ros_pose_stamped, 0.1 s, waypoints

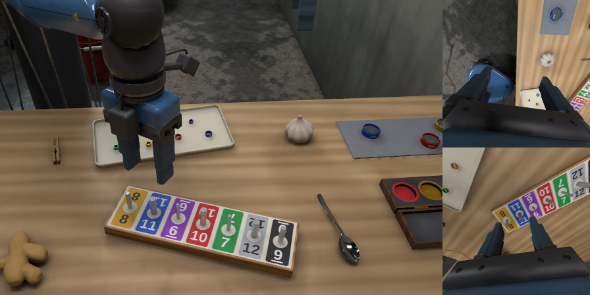R 511 -325 107, 8 -8 -99, 100 2 8, 50. L 558 90 197, 8 -2 -100, 48 -87 6, 94. Camera 805 -637 546, -35 63 -69, 85 52 4
right_pose: {position: {x: 0.5110, y: -0.3254, z: 0.1067}, orientation: {x: 0.701, y: 0.711, z: -0.002, w: 0.057}}
right_gripper: {position: 0.0505}
left_pose: {position: {x: 0.5582, y: 0.0904, z: 0.1968}, orientation: {x: 0.967, y: 0.250, z: 0.036, w: 0.021}}
left_gripper: {position: 0.0940}

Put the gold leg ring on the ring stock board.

right_pose: {position: {x: 0.4942, y: -0.2993, z: 0.1201}, orientation: {x: 0.392, y: 0.914, z: -0.078, w: 0.069}}
left_pose: {position: {x: 0.5579, y: 0.0905, z: 0.1972}, orientation: {x: 0.967, y: 0.250, z: 0.036, w: 0.021}}
